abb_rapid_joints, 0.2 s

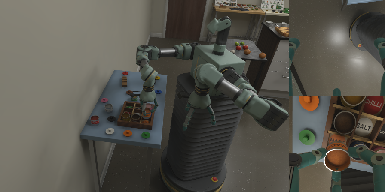R joints 93 5 -91 90 -122 108 1, 464 60 113, 1 0 -100, -64 -77 -1, 44, tips 0 -29 146, 27 15 146, -26 15 146. L joints 129 72 -100 125 -113 133 -83, 329 354 265, 0 0 -100, 0 -100 0, 142, tips 0 82 147, 71 -41 147, -71 -41 147. Torso joints 330. Base. Camera 795 1010 908, -26 -78 -57, -96 29 4
T_ROB_R: MoveAbsJ [93.0,4.8,-91.0,90.5,-122.3,108.0,1.0], vmax, fine, tool0;
T_ROB_R: g_MoveTo 44.4;
T_ROB_R: Set_thumb [0.0,-29.4,145.9];
T_ROB_R: Set_index [27.1,15.3,146.0];
T_ROB_R: Set_middle [-26.2,14.7,145.7];
T_ROB_L: MoveAbsJ [129.0,72.0,-100.0,125.4,-113.1,132.7,-83.1], vmax, fine, tool0;
T_ROB_L: g_MoveTo 142.1;
T_ROB_L: Set_thumb [0.0,82.0,146.6];
T_ROB_L: Set_index [71.1,-41.0,146.5];
T_ROB_L: Set_middle [-71.1,-41.0,146.5];
Set_torso [330.3];
Set_base [0.0,0.0,0.0];

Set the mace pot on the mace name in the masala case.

T_ROB_R: MoveAbsJ [90.0,4.9,-92.4,90.5,-124.1,105.7,2.2], vmax, fine, tool0;
T_ROB_R: g_MoveTo 29.6;
T_ROB_R: Set_thumb [0.0,-15.5,141.0];
T_ROB_R: Set_index [9.1,4.5,138.1];
T_ROB_R: Set_middle [-9.2,4.8,138.7];
